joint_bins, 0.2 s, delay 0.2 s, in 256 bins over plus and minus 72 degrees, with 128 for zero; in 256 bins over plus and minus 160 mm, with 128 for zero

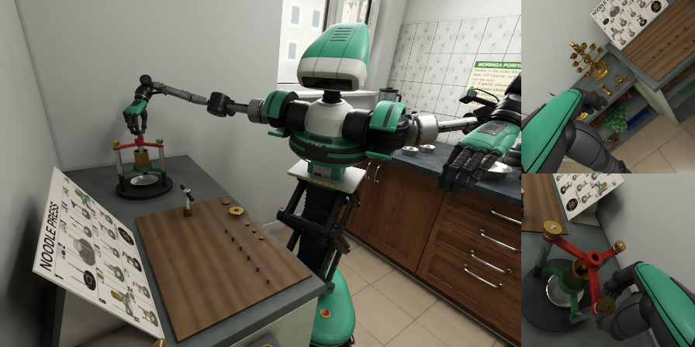R joints 66 85 -29 40 101 -92 -65, 373 -721 233, 1 1 -100, 93 36 1, 21, tips 16 28 124, 23 64 125, 6 64 125, -10 40 60, -21 40 55. L joints 79 123 -48 121 128 -72 -25, 322 412 321, 1 0 -100, -87 50 -1, 96, tips 15 12 123, 21 -106 124, 4 -106 125, -13 -107 122, -28 -104 102. Torso joints 230. Base. Camera 1003 339 539, -77 -51 -39, -57 82 5

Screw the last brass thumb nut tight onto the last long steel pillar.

125 140 114 144 137 147 148 17 129 127 129 128 129 128 128 128 128 128 128 128 128 129 127 128 128 128 128 128 128 128 255 128 128 128 128 128 128 128 128 128 128 128 128 128 128 128 128 128 128 128
